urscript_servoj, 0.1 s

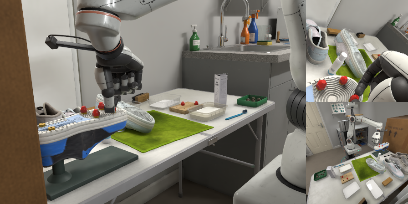R joints -50 10 101 -74 101 84, 494 267 858, 8 -10 -99, 58 -81 13, 2, tips 25 49 155, 26 81 157, 9 64 90, -15 61 79, -32 59 72. Torso joints 282. Base. Camera -112 767 1072, 66 -71 -24, -74 -67 -3
servoj([-0.8802, 0.1830, 1.7580, -1.2963, 1.7704, 1.4676])
rq_move(251)
set_thumb([0.025, 0.049, 0.155])
set_index([0.026, 0.081, 0.157])
set_middle([0.009, 0.064, 0.090])
set_ring([-0.015, 0.061, 0.079])
set_little([-0.032, 0.059, 0.072])
set_torso([0.282])
set_base([0.000, 0.000, 0.0000])

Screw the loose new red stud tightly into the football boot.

servoj([-0.8726, 0.2590, 1.6647, -1.3209, 1.9237, 1.4763])
rq_move(255)
set_thumb([0.026, 0.058, 0.150])
set_index([0.027, 0.073, 0.153])
set_little([-0.031, 0.059, 0.072])
set_base([0.000, 0.000, 0.0004])
